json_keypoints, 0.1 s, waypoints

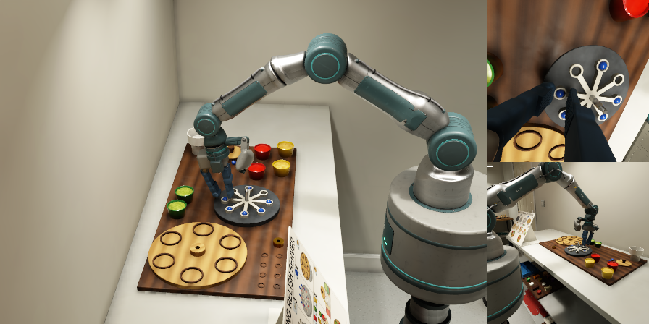R 643 -27 925, -21 1 -98, -98 5 21, 24. Base. Camera 414 1546 2026, 10 -84 -53, -99 -11 0
{"arm": {"points": [668.1, -27.8, 1042.9, 664.8, -27.8, 921.0, 622.2, -25.5, 929.9]}, "base": [0.0, 0.0, 0.000]}

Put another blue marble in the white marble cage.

{"arm": {"points": [670.2, -59.4, 1064.3, 667.2, -58.9, 942.4, 625.8, -48.9, 951.2]}, "base": [0.2, -0.5, 0.001]}
